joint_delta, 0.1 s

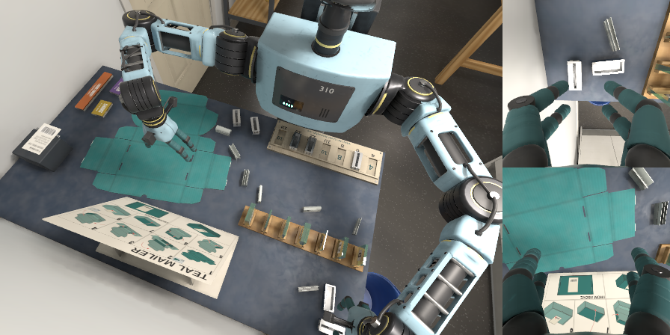R joints 115 93 -102 133 98 -101 -50, 335 -340 200, 0 0 -100, 0 100 0, 112, tips 19 -66 131, 19 66 131, -19 66 131, -19 -66 131. L joints 95 36 -102 63 -82 83 -153, 598 267 124, 0 0 -100, -100 -2 0, 44, tips 19 30 131, 19 -30 131, -19 -30 131, -19 30 131. Torso joints 673. Base. Camera 602 4 830, -41 -14 -90, -35 94 2

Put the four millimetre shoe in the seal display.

R501504501503500499500500i500500500m500500500 L502504500507499500503499t500500500i500500500m500500500r500500500 B509499500
